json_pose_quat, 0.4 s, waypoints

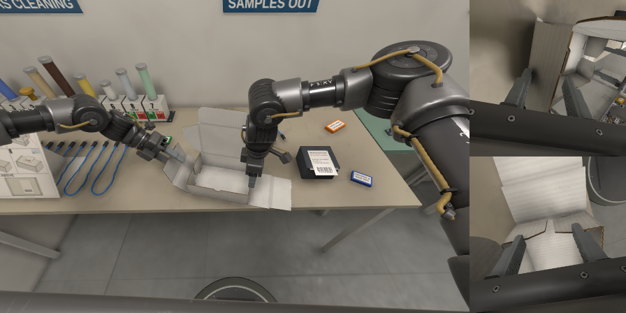R 486 -46 80, 2 2 -100, -99 14 -1, 68. L 522 221 94, -6 -70 -71, -12 -70 70, 45. Base. Head 2 49. Camera 124 4 592, 65 2 -76, 4 -100 0
{"right": {"position": [0.486, -0.046, 0.080], "rotation": [0.012, -0.654, 0.756, 0.002], "gripper": 0.068}, "left": {"position": [0.522, 0.221, 0.094], "rotation": [0.382, 0.922, -0.066, -0.002], "gripper": 0.045}, "base": [0.000, 0.000, 0.000], "head": [0.036, 0.862]}

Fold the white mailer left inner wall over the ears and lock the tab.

{"right": {"position": [0.487, -0.047, 0.066], "rotation": [0.006, -0.655, 0.755, 0.007], "gripper": 0.070}, "left": {"position": [0.511, 0.151, 0.120], "rotation": [0.386, 0.920, -0.045, 0.044]}}
